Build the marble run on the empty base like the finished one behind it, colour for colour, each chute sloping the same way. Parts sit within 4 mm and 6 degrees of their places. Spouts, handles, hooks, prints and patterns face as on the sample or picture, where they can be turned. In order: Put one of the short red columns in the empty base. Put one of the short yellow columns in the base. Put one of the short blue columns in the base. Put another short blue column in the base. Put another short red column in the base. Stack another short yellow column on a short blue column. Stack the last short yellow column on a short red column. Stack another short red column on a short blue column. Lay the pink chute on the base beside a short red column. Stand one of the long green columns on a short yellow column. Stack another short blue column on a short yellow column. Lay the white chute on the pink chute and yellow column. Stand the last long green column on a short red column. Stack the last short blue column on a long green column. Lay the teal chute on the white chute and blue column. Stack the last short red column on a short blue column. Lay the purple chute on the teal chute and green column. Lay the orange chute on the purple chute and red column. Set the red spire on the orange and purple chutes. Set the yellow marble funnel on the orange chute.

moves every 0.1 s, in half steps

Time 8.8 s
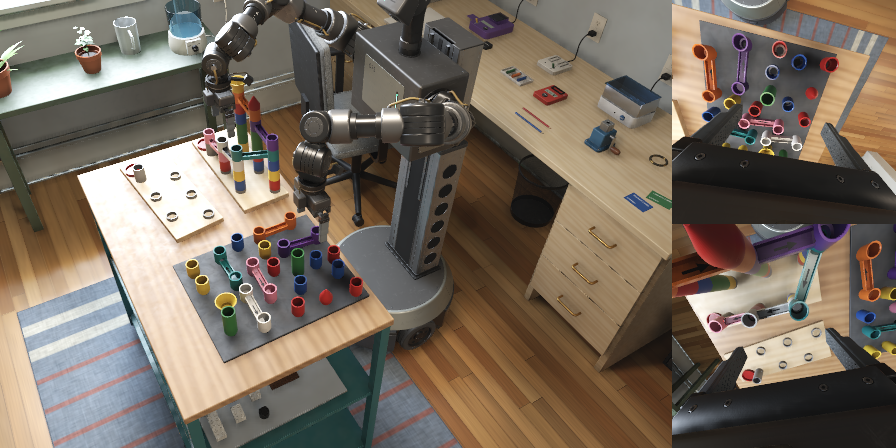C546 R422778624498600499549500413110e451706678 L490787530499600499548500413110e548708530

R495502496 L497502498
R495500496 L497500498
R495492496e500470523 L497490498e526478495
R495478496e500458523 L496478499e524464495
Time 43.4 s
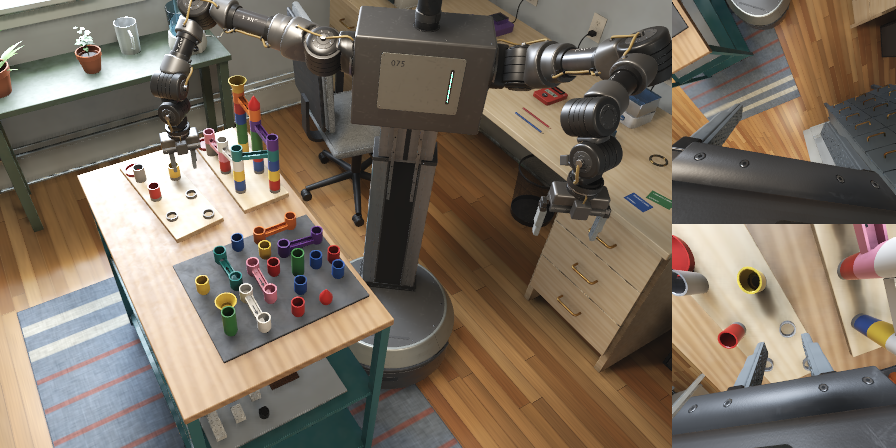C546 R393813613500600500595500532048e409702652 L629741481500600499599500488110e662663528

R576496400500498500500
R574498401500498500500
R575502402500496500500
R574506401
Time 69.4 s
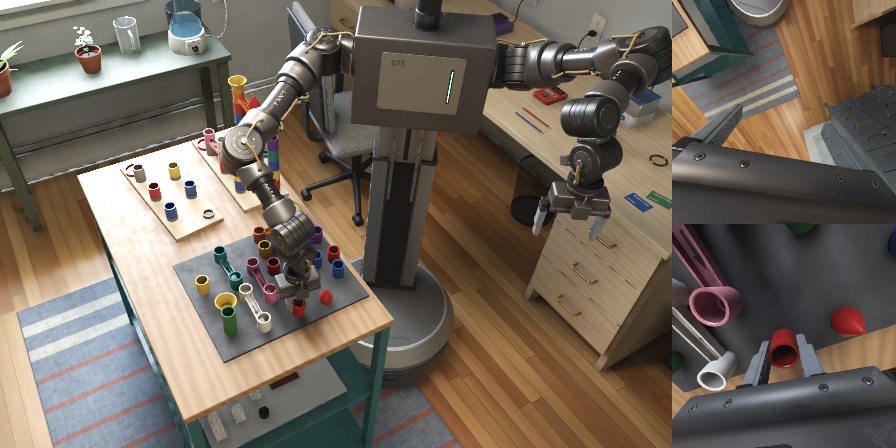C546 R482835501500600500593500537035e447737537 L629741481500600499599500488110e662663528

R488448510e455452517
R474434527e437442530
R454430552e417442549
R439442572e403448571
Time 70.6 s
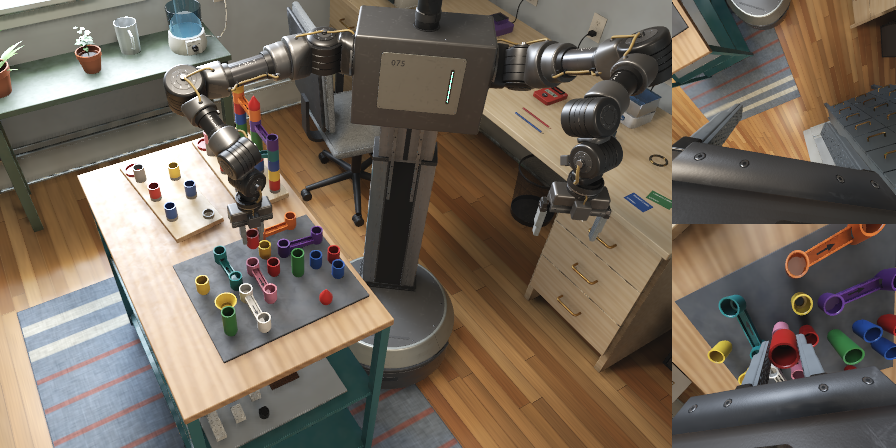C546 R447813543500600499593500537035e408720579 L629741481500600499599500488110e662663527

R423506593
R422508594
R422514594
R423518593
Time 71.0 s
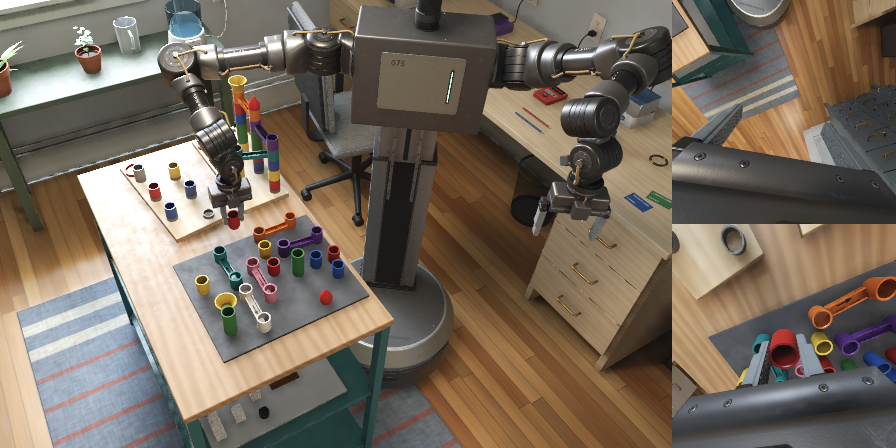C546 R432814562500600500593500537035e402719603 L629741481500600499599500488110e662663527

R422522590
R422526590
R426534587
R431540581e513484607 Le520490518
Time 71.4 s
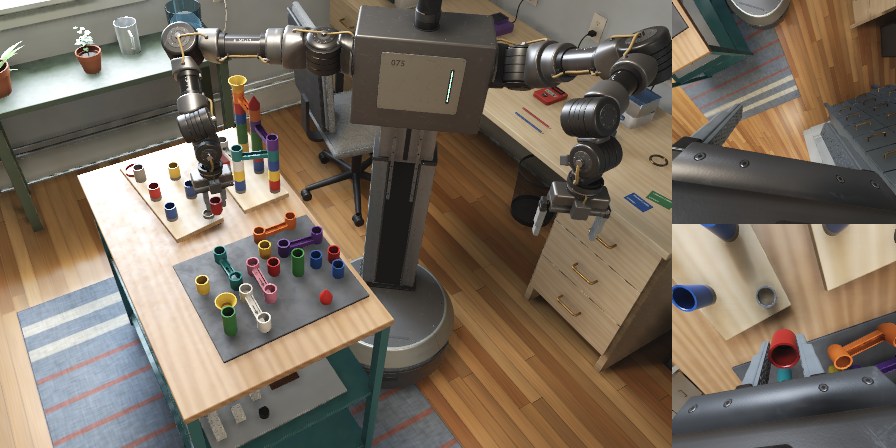C546 R417818580500600500593500537035e402715625 L629741481500600499599500488110e662663527

R448546563e514492576
R466548538
R483540518
R494528503
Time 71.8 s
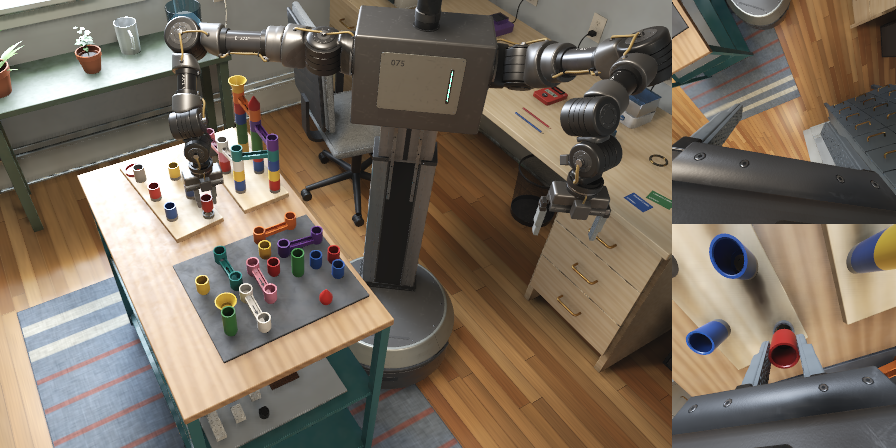C546 R409827590500600500593500537035e402715630 L628741481500600499599500488110e662663527

R499516497
hold
hold
hold
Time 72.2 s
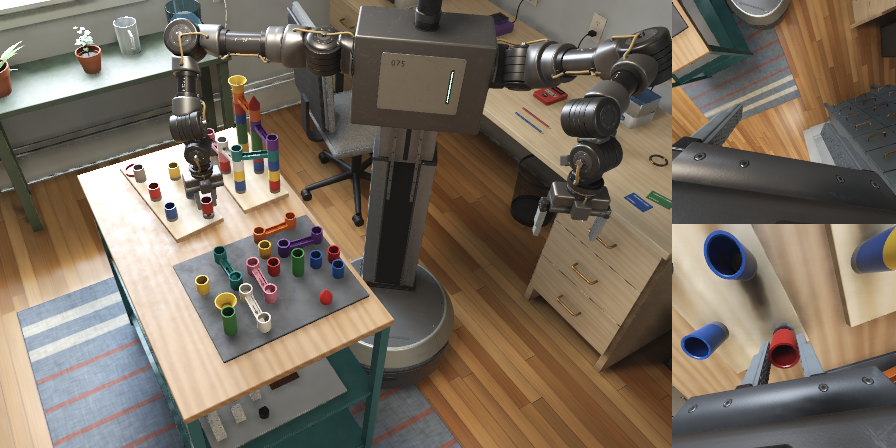C546 R409829590500600500593500537035e402716629 L629741481500600499599500488110e662663527

hold
R499506497502500501500
R499510497
R499514497
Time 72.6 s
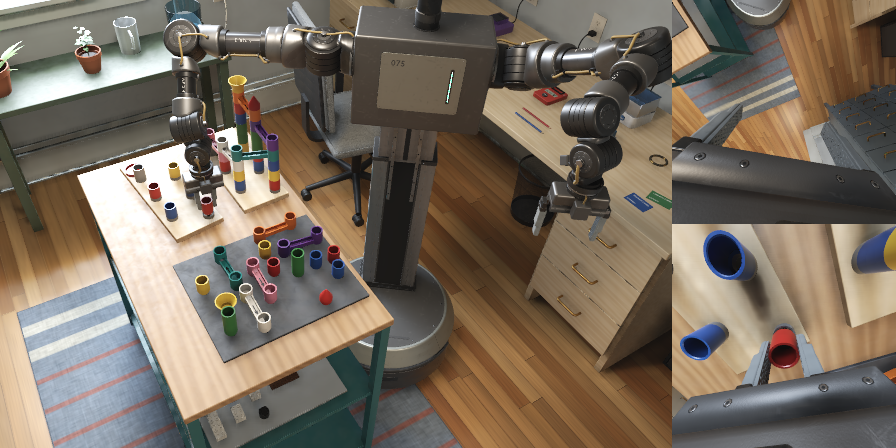C546 R409829590499600500593500537035e402716628 L629741481500600499599500488110e662663527

R499516497
R499520497
R498524499
R498528499
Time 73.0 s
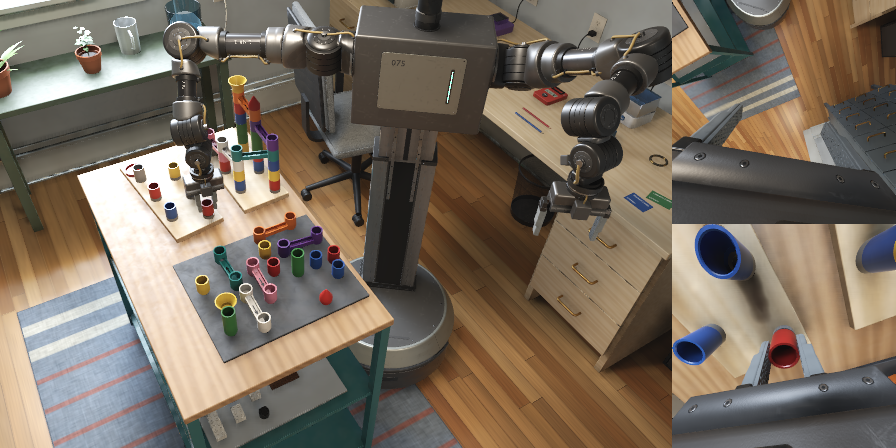C546 R409832590499600500593500537035e402717626 L629741481500600499599500488110e662663527

R499528497
R499528497
R499526497
R499518497
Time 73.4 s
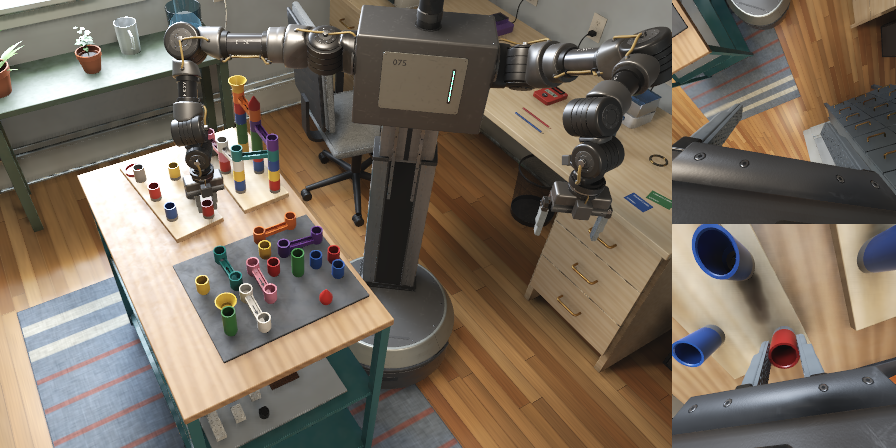C546 R409832590499600500593500537035e402717626 L629742481500600499599500488110e662663527

R499510497
R499508497
hold
L500502496
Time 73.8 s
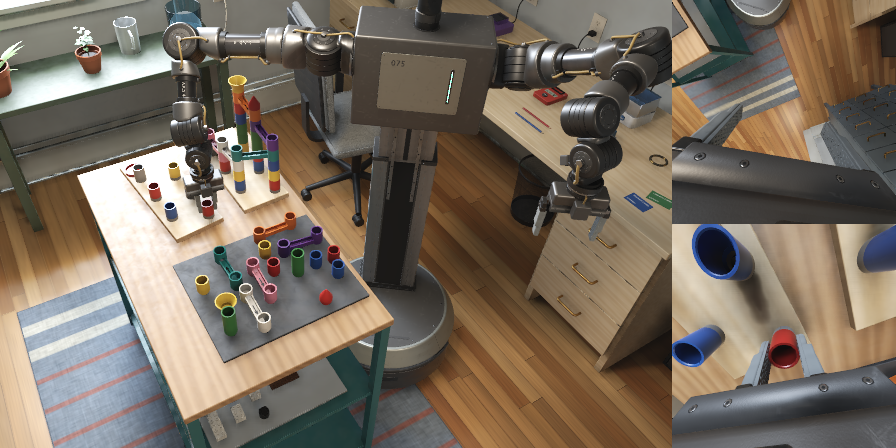C546 R409832590500600500593500537035e402717626 L629741481500600499599500488110e662663527

hold
hold
R499508497501500498513 L497502494
hold
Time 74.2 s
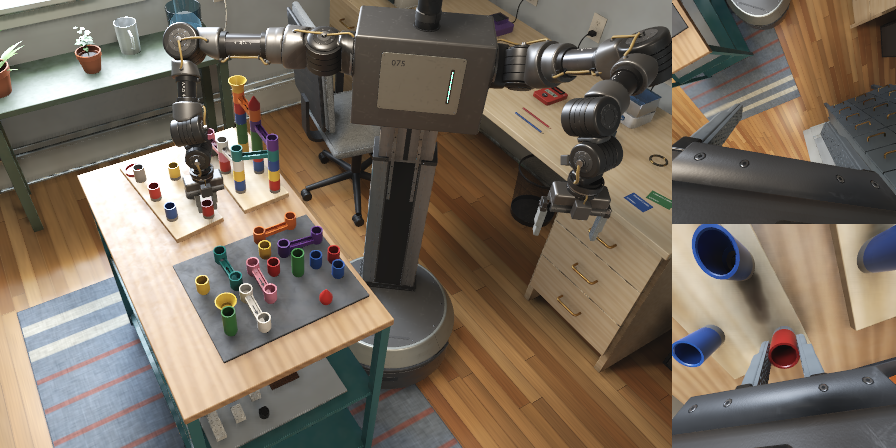C546 R409832590500600500593500536039e402717626 L629741481500600499599500488110e662663528

hold
hold
hold
hold
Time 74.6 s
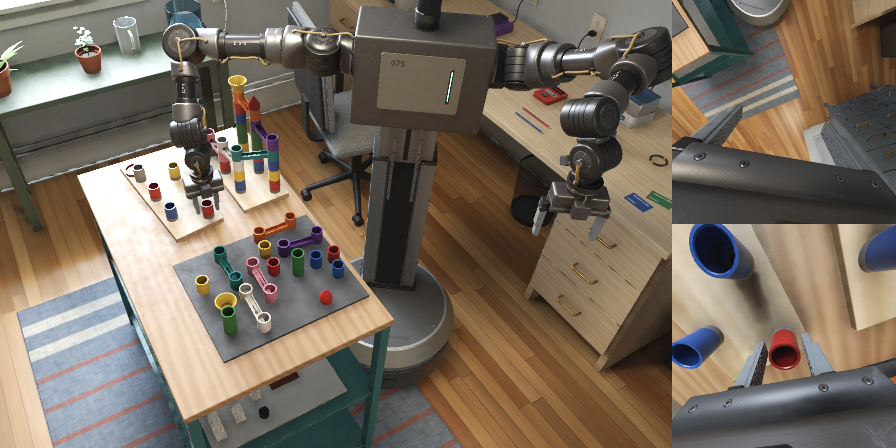C546 R409833590500600500593500537048e402717626 L628741481500600499599500488110e662663527

hold
hold
R499490497
R499472497
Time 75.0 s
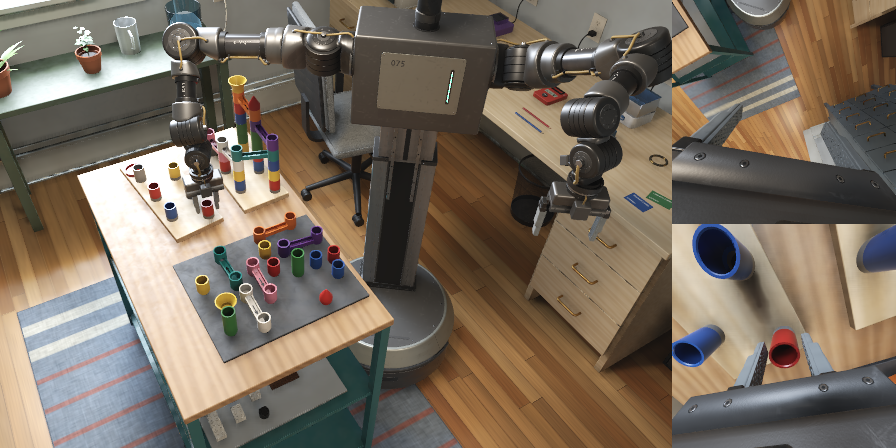C546 R409831590500600500593500537048e402717626 L628741481500600499599500488110e662663527

R500450491
R501434480
R505432453
R507444424
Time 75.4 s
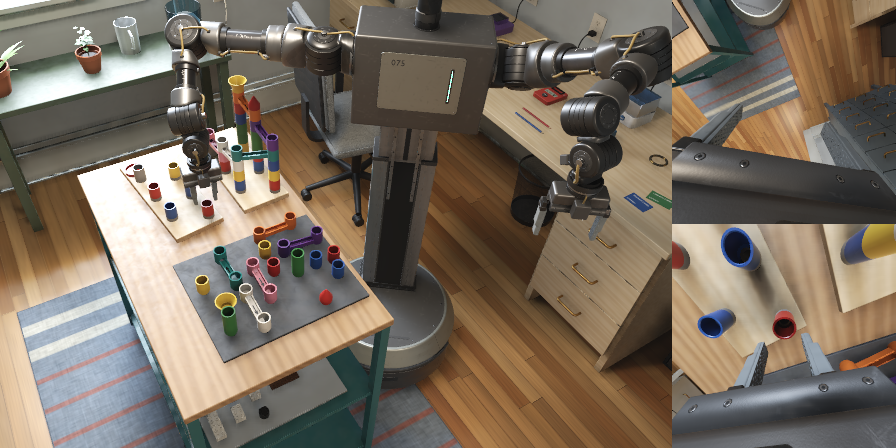C546 R410818585500600500593500537048e402714631 L629741481500600499599500488110e662663527

R507462397
R506476383
R509490378
R510500376
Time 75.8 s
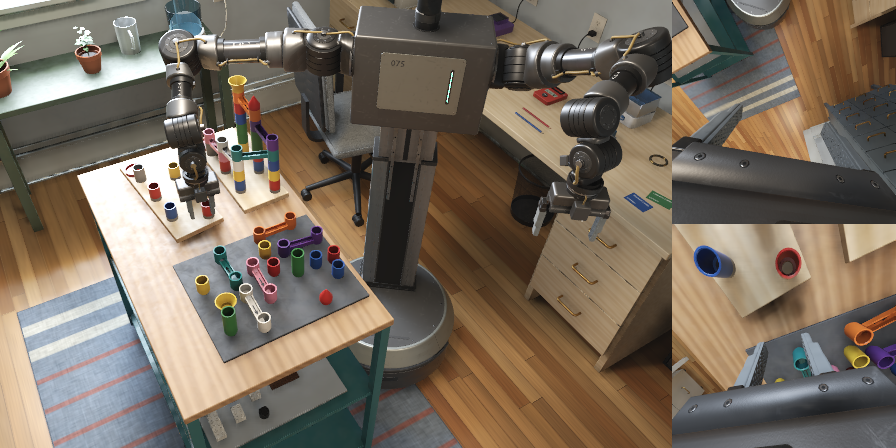C546 R412813562500600500593499537048e401717614 L628741481500600499599499488110e662663527

R512508377e505502410
R511512379
R509518378
R509528382
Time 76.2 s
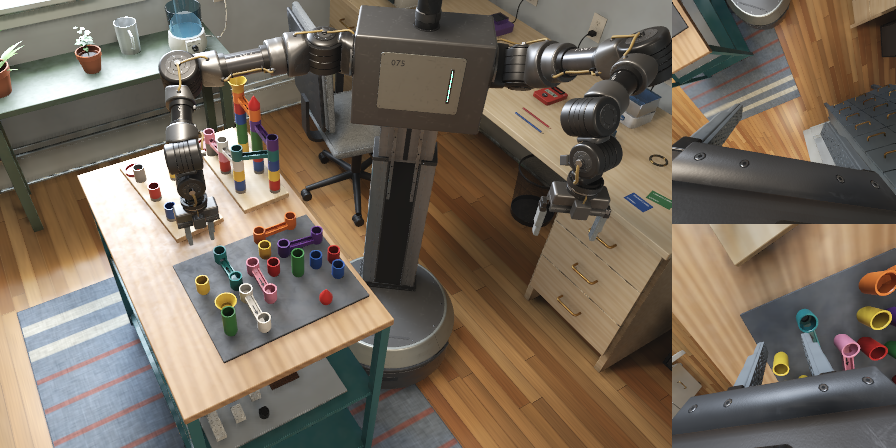C546 R414815539501600501593499536048e404719590 L629741481500600499599500488110e662663527

R508536384
R508542393
R506546417499500502500
R502546445
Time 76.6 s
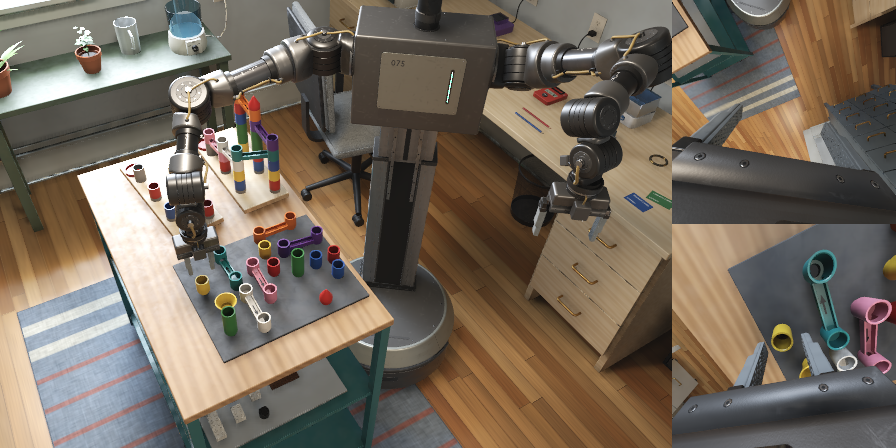C546 R416823520500600501593500537048e413725570 L629742481500600499599500488110e662663527

R498538474
R497528489
R496518498
hold
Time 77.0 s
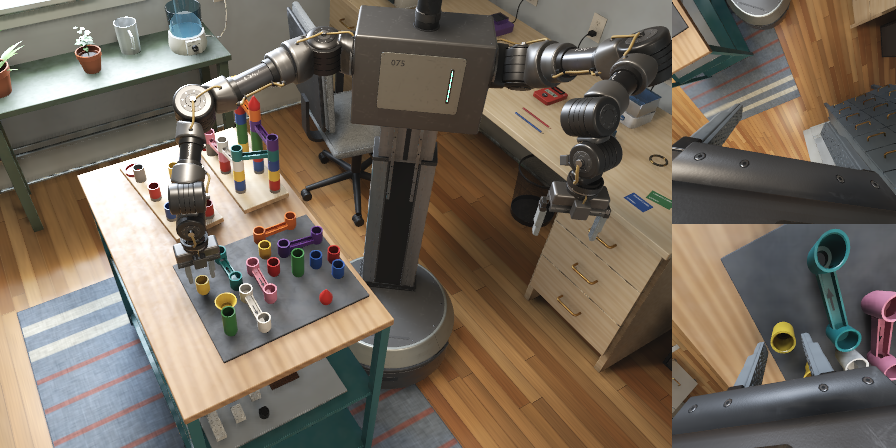C546 R416828518500600500593500537048e416728566 L628741481500600499599500488110e662663527

hold
hold
R497522496
R496538495
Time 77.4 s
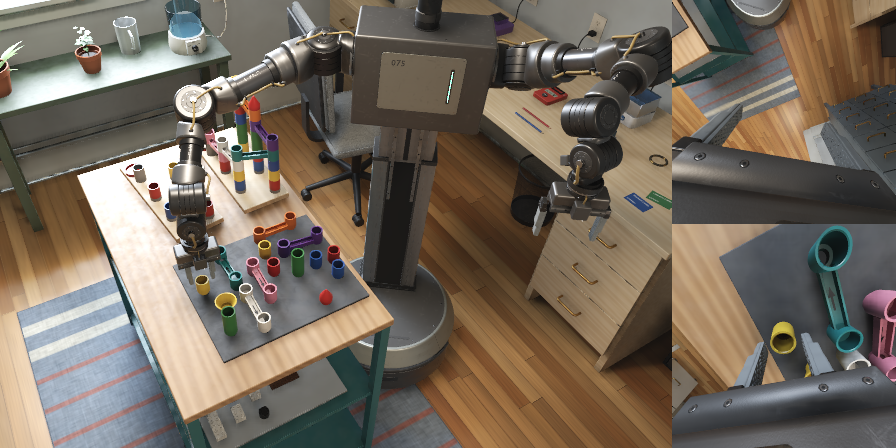C546 R416829518500600500593500537048e416729566 L629741481500600499599500488110e662663527

R496548495e494508515
R496542495e492504514
R497528496
R499514497
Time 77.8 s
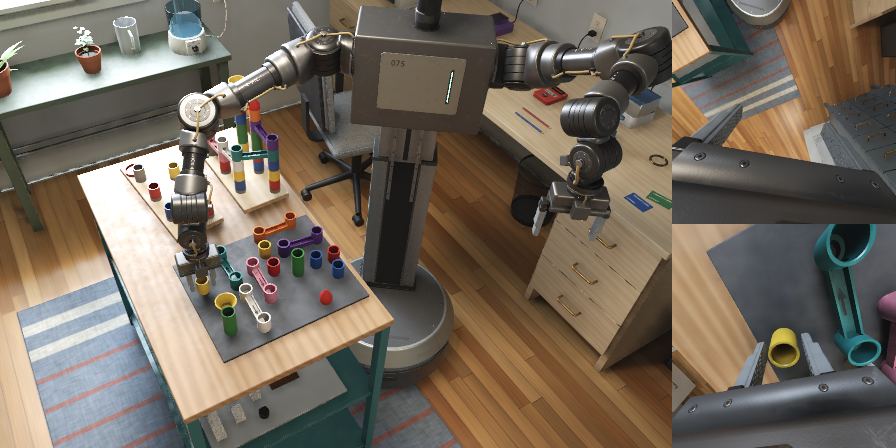C546 R416836518500600500593500537048e418732564 L628741481500600499599500488110e662663527

hold
hold
hold
hold
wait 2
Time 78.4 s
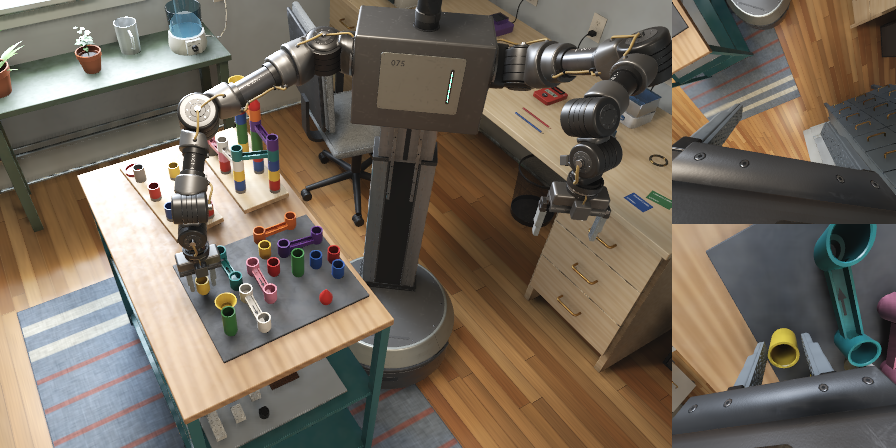C546 R416836518500600500593500537048e418732564 L628741481500600499599500488110e662663527

R496504495
hold
hold
hold
R497506496500500500460
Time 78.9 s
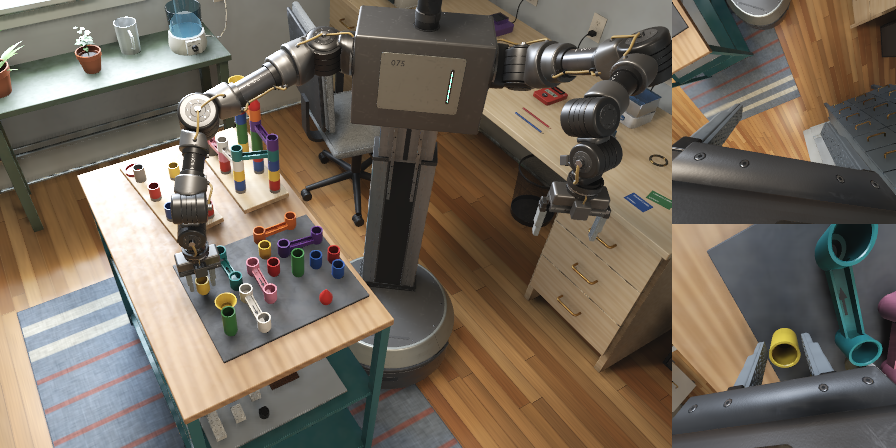C546 R416836518500600500593500537048e418732564 L628741481500600499599500488110e662663527

R499506497500500500460
R499504497500500500460
R497504496500500500490
R497504496500500500490
R497506496500500500490
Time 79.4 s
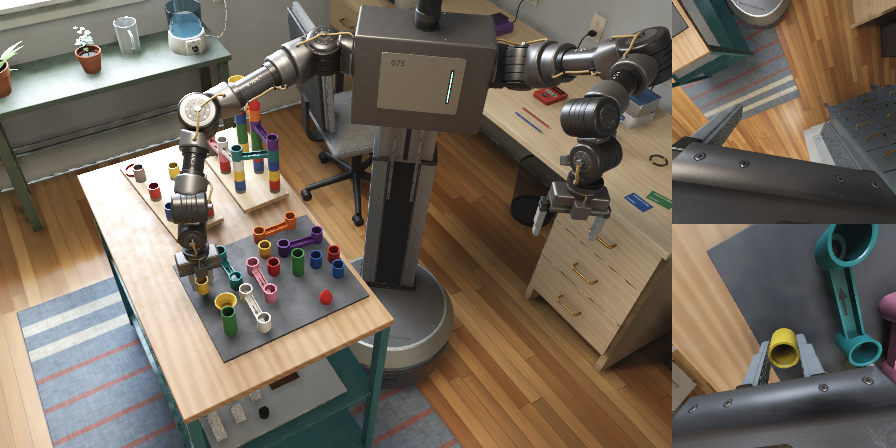C546 R416836518500600500593500537035e418732564 L628741481500600499599500488110e662663527

hold
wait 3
R497492496
R496476500
R489456517
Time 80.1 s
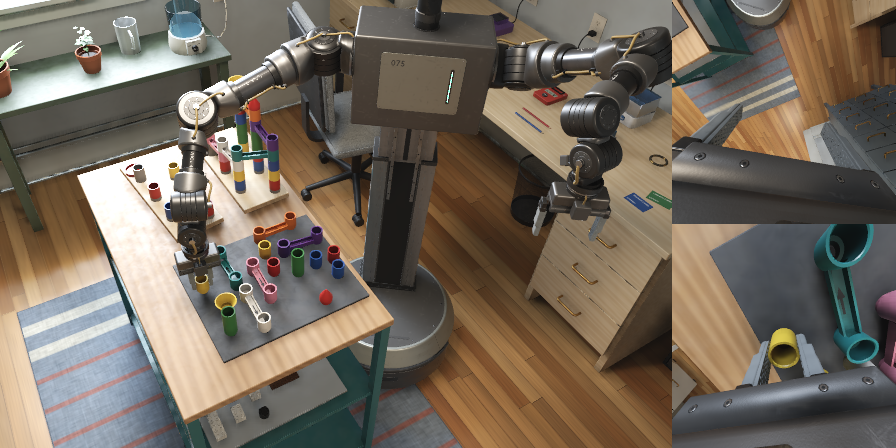C546 R415833518500600499593500537035e417731565 L628741481500600499599500488110e662663527

R479444539
R466442563
R457448581
R450458593
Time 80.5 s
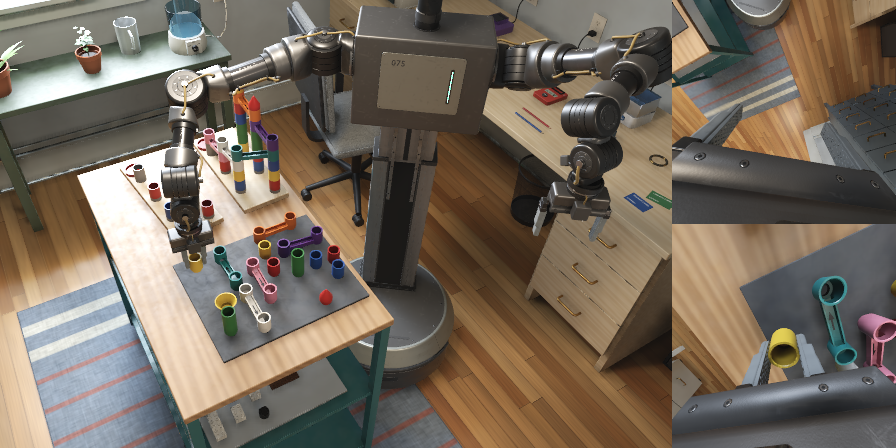C546 R410822530499600499593501537035e409724579 L629741481500600499599500488110e662663527

R451466596
R449472600
R449476600
R449480600
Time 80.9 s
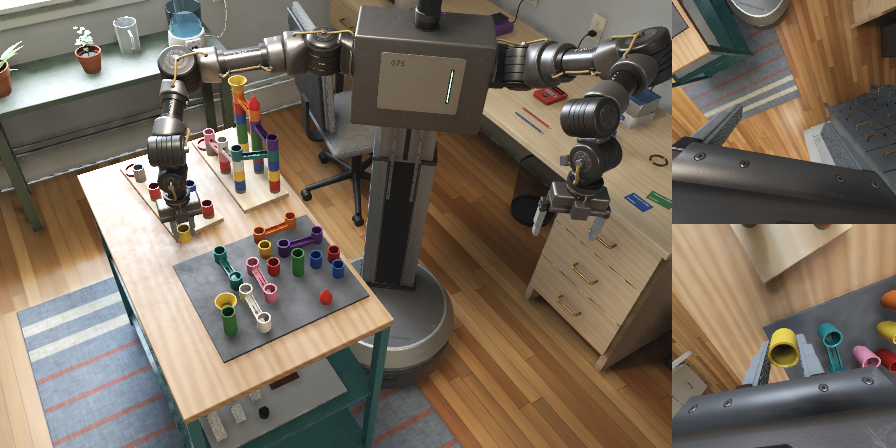C546 R400815550500600499593501537035e402719600 L628741481500600499599500488110e662663527

R448486601
R447490603
R447494603
R450502598
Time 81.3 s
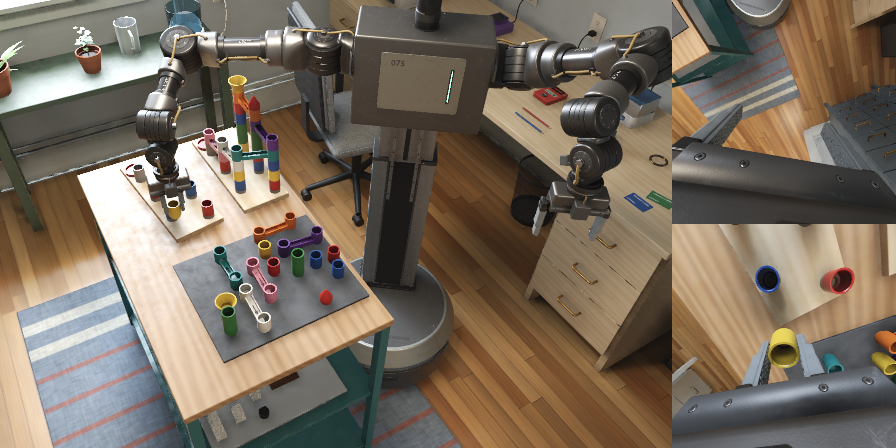C546 R390812571500600499593500537035e401716619 L628741481500600499599500488110e662663527

R454510591e511490599
R465522570e509496575
R476530544
R487532520502500501500
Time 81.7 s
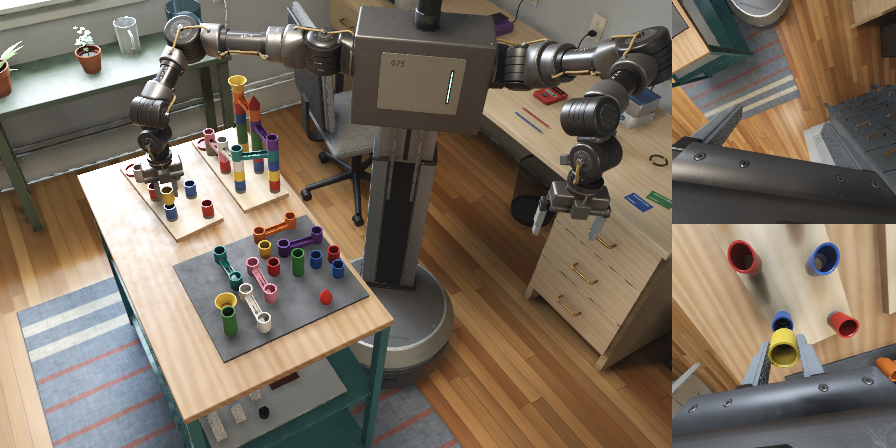C546 R383815586500600500593500537035e402715630 L628741481500600499599500488110e662663528

R494526506
R499516497
hold
R499502497
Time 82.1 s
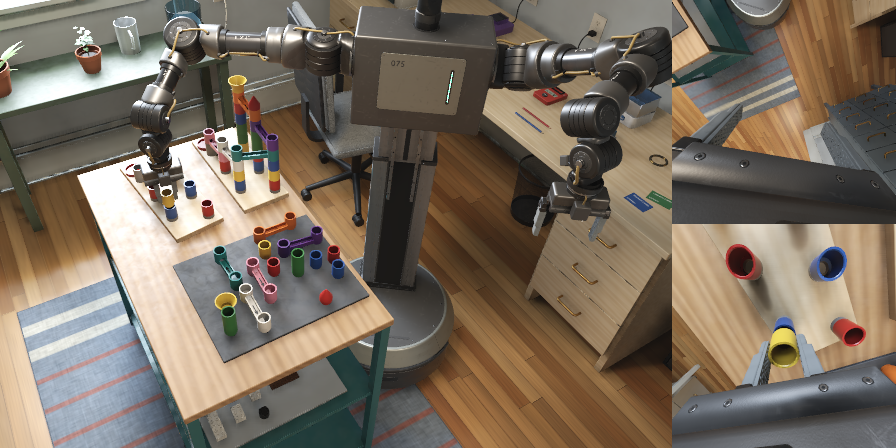C546 R382819586500600500593500537035e402715629 L628741481500600499599500488110e662663528

hold
hold
hold
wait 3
R501506498
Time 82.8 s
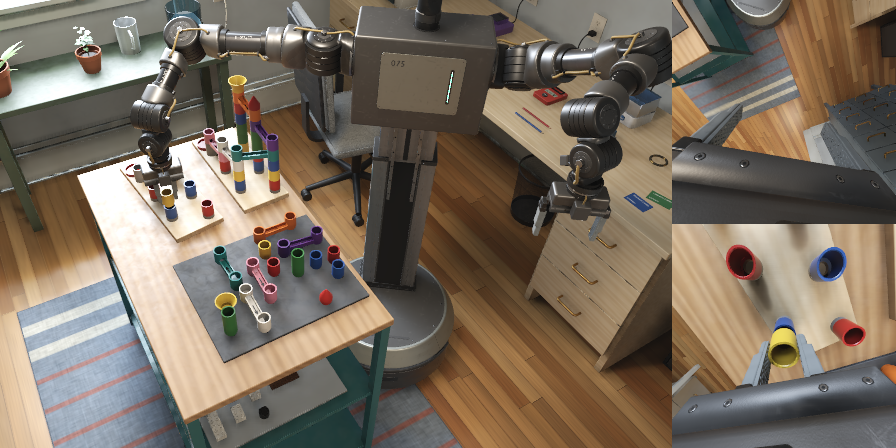C546 R382818587500600500593500537035e402715629 L628741481500600499599500488110e662663527

R501510498
R501514498
R499518497
R499522497
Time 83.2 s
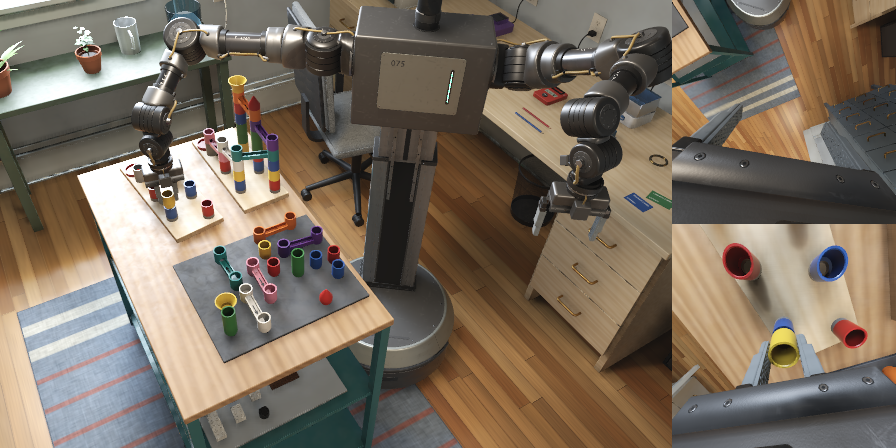C546 R382820587500600500593500537035e402716628 L628741481500600499599500488110e662663527

R499524497
R499526497
R499528497499500497500
R499526497
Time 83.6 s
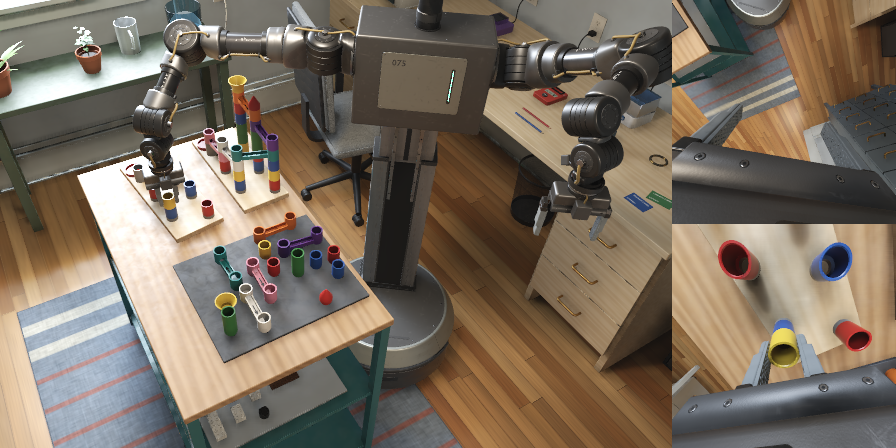C546 R382822587499600500593501536035e402716626 L629741481500600499599500488110e662663527

L495502493
R499516497
R499508497
hold
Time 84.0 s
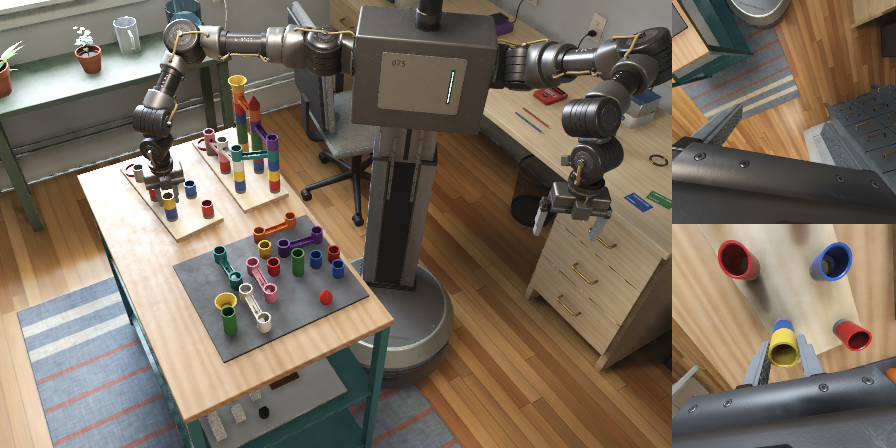C546 R382822587500600500593500536035e402716627 L629742481500600499599500488110e662664527

R499506497500498500500
hold
hold
hold
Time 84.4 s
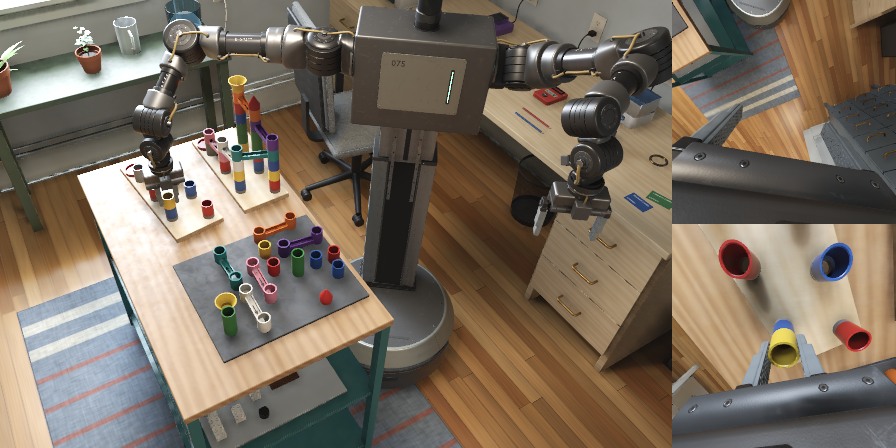C546 R382822587500600500593500537035e402716627 L629741481500600499599500488110e662663528

R499506497498500499513
hold
hold
R498506499
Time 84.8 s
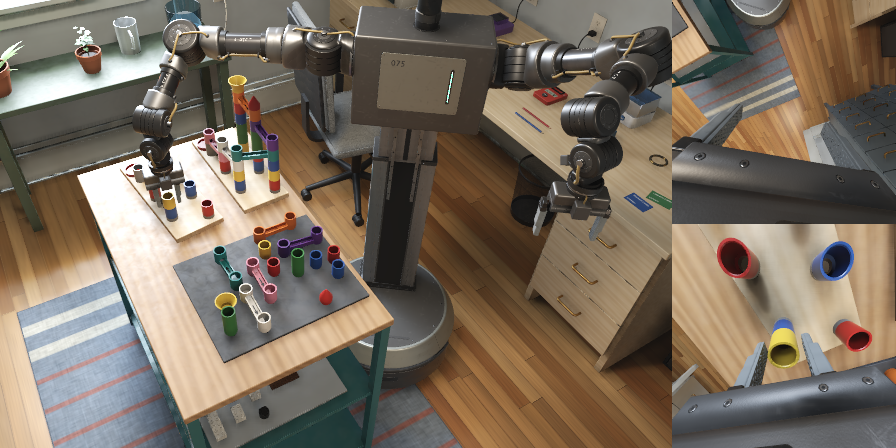C546 R382823586500600499593500537048e402716627 L629741481500600499599500488110e662663528

hold
hold
hold
hold
hold
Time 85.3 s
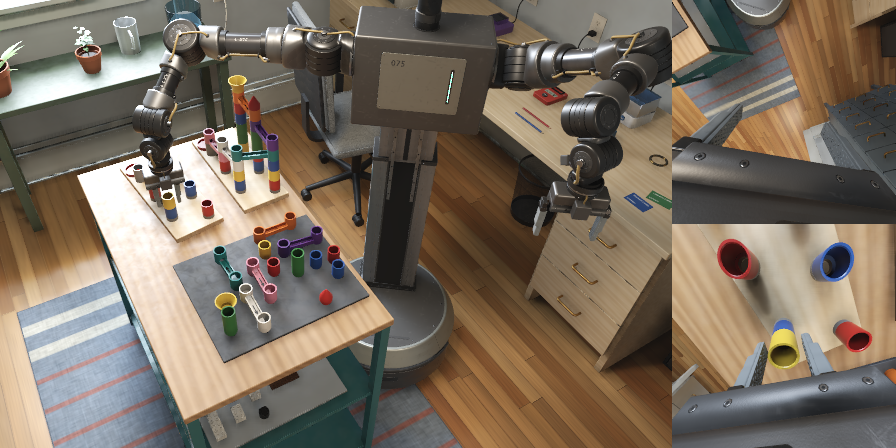C546 R382823587500600499593500537048e402716627 L629741481500600499599500488110e662663528

R499490497 L498504495
R499472497
R502448496
R508434493503498499500
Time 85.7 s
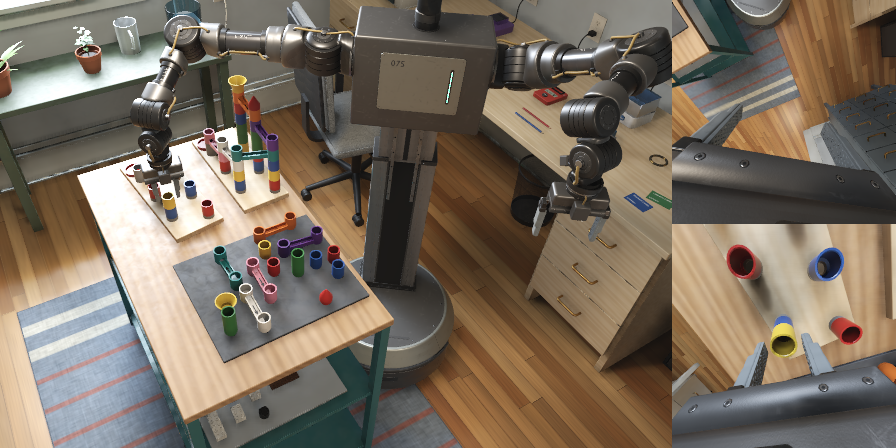C546 R383815586500600499593500537048e402715630 L628742481500600499599500488110e662664527

R530438482502494501500
R557454469502490501500e506498535 L500502496
R583474456500484500500
R598486448501480498500
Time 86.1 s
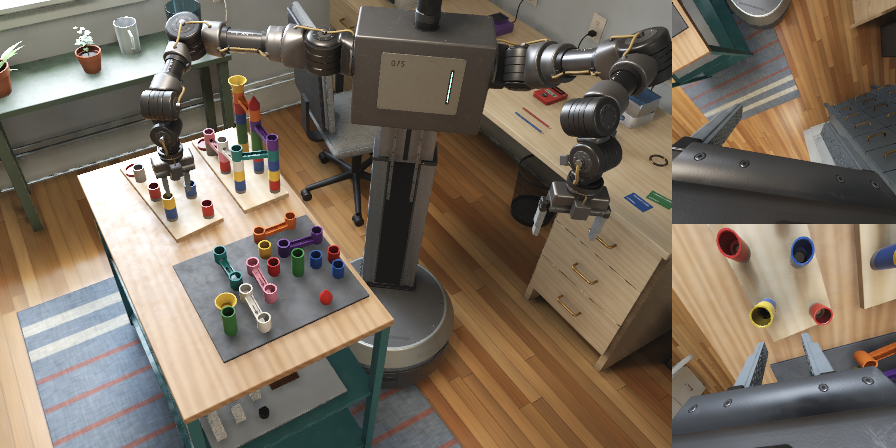C546 R395806580499600500589501545048e403714632 L628741481500600499599500488110e662664527

R609498445501478498500
R612506444501478498500
R609514445501480498500
R609518445501480498500
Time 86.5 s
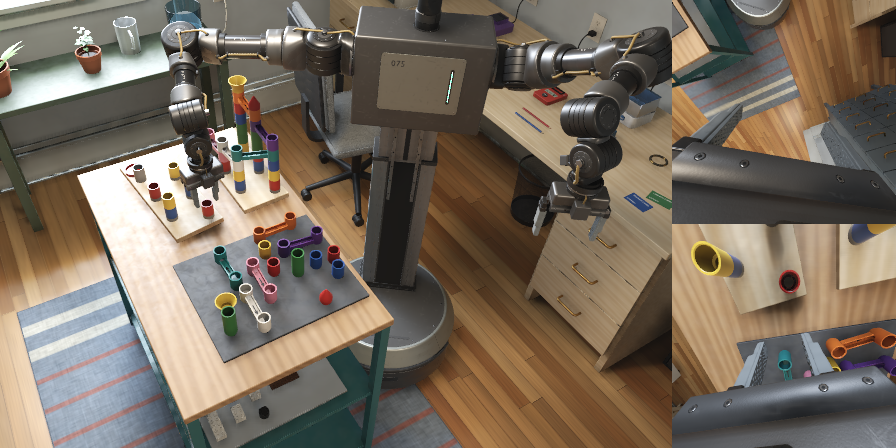C546 R417807570500600500582500557048e401715621 L629741481500600499599500488110e662663527

R609522445500480500500
R606528446500478500500e500508423
R606534446501480498500
R604538447501480498500
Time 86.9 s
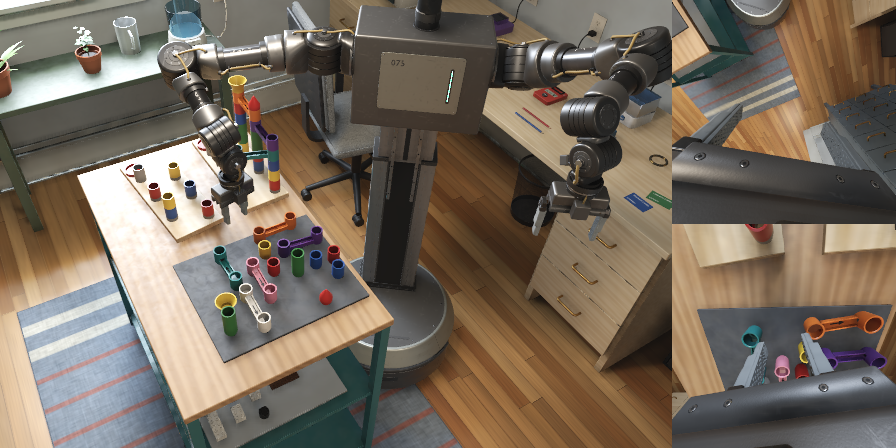C546 R439812560500600500573500568048e402718600 L628741481500600499599499488110e662663527

R599548451501480498500
R588556454498482499500
R564558466498488499500
R539556478500492500500
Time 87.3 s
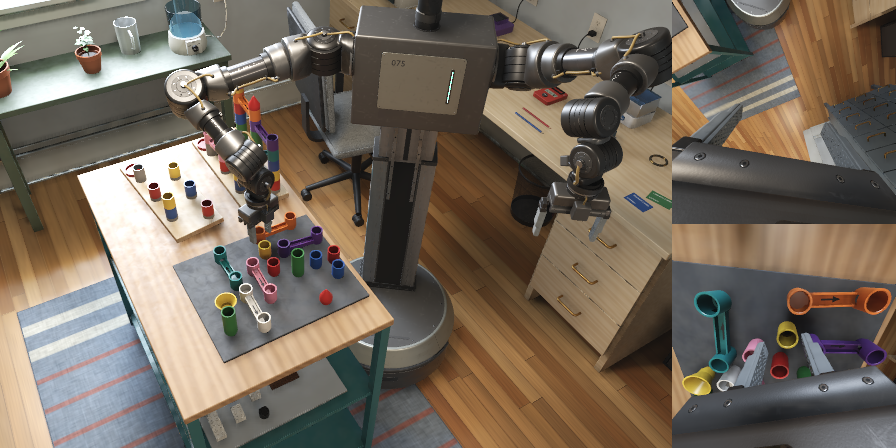C546 R454822552500600500565500576048e409726580 L629742481500600499599500488110e662663527

R517544489
R505530496
R498516499
R499508497
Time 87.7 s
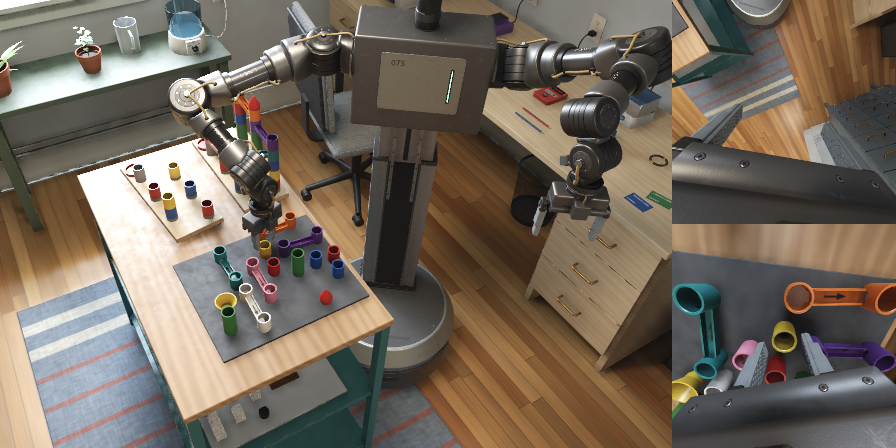C546 R456827552500600500565500576048e411730576 L628741481500600499599500488110e662663527

hold
hold
R499522497e494498511
R498538499
R498548499
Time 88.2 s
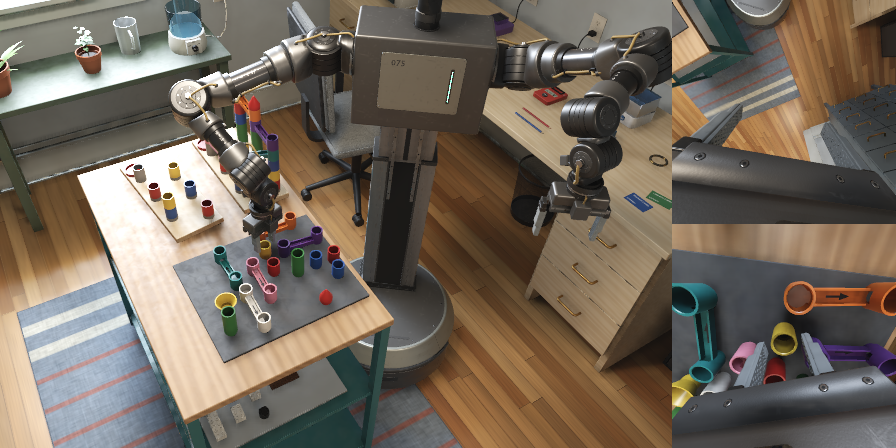C546 R456831551500600500565500576048e411731576 L629741481500600499599500488110e662663527

R498542499
R499528497
hold
hold
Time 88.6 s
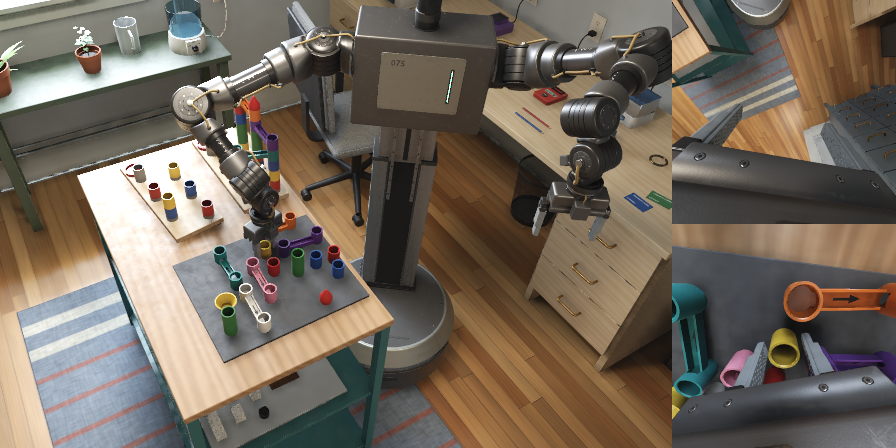C546 R456836551500600500565500576048e412734575 L628741481500600499599500488110e662663527

hold
R496502498500500500460
R496504498500500500460
R499504497500500500460
R499504497500500500463
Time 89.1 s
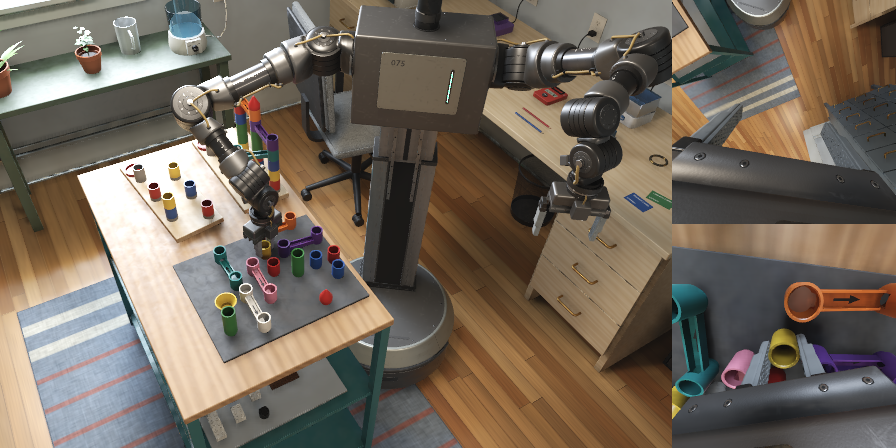C546 R456836552500600500565500576035e412734575 L628741481500600499599500488110e662663527

hold
hold
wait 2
R499490497
R499472497
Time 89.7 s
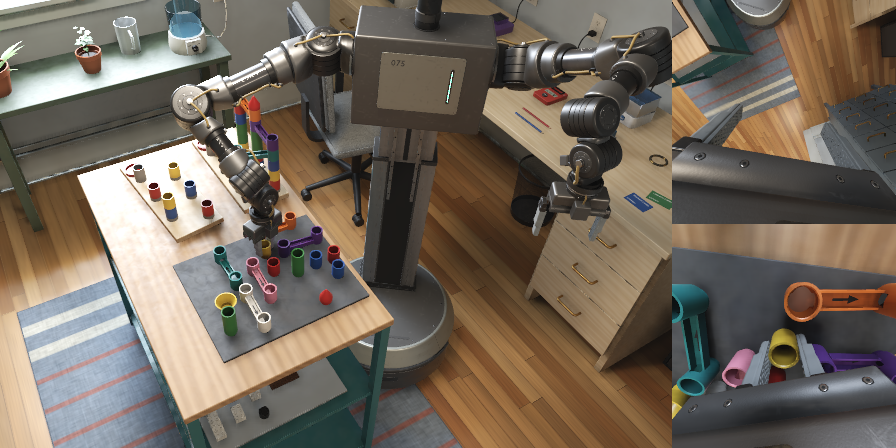C546 R456834551500600500565500576035e412733576 L628741481500600499599500488110e662663527

R497448501
R490432506
R471426521
R449434541
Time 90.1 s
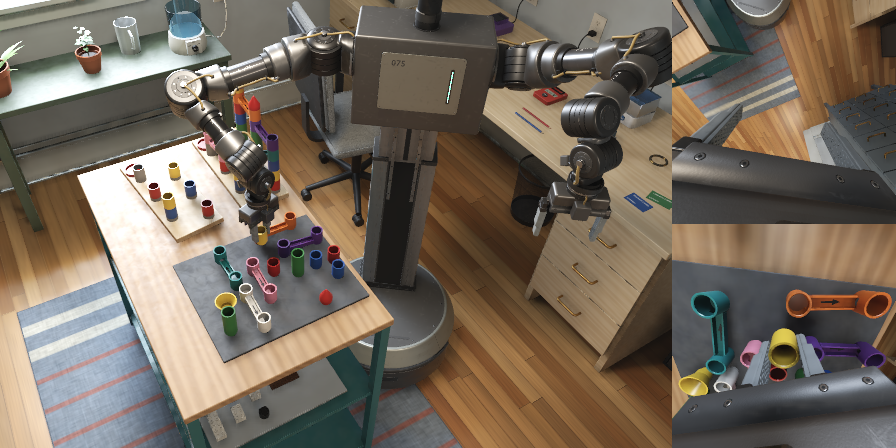C546 R452820554500600500565500576035e409726580 L629742481500600499599500488110e662663527

R428448559
R416460568
R408472573
R406478574
